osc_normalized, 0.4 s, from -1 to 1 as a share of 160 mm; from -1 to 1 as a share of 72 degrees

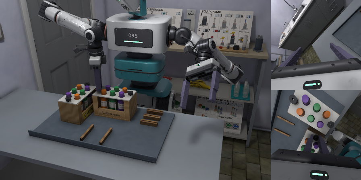R 372 -103 981, 0 0 -100, -94 -34 0, 24. L 526 374 1054, 82 0 -57, -37 -76 -53, 128. Base. Camera 1412 439 1541, -85 -29 -45, -31 95 -2

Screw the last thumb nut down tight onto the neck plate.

[0.000, 0.000, 0.000, 0.000, 0.000, -0.020, 0.39, 0.000, 0.000, 0.000, 0.000, 0.000, 0.000, -1.00, 0.000, 0.000, 0.000]
